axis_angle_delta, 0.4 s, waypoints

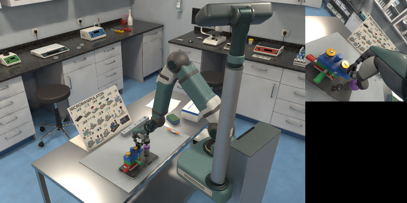R 517 92 150, 7 -1 -100, 98 19 6, 11, tips 15 28 124, 16 63 125, 6 45 65. Base. Camera -471 875 1125, 65 -58 -49, -67 -74 0

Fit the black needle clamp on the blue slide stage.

position: 0.1 -0.2 -0.2; rotation: 0.66 0.36 0.67 0.1; gripper: 0.0; thumb: 0.1 0.7 -0.1; index: 0.1 -0.7 -0.1; middle: 0.0 0.0 -0.1
base: 0.0 0.0 0.0
